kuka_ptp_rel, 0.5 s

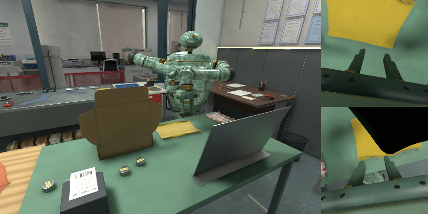R joints 116 29 -111 120 -121 69 -136, 449 -45 133, 29 23 -93, 55 -83 -4, 44. L joints 96 6 -85 69 118 -118 -46, 566 23 138, 10 9 -99, -54 84 2, 44. Torso joints 309. Base. Camera 1444 46 475, -92 -19 -34, -20 98 1

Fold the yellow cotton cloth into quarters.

R: PTP_REL {A1 0.05, A2 -0.02, A3 0.01, A4 0.11, A5 -0.06, A6 0.05, A7 0.12}
L: PTP_REL {A1 0.04, A2 0.10, A3 -0.02, A4 0.24, A5 0.05, A6 -0.01, A7 0.15}
SET_base({forward 45.0, left -63.7, turn_left 0.21})
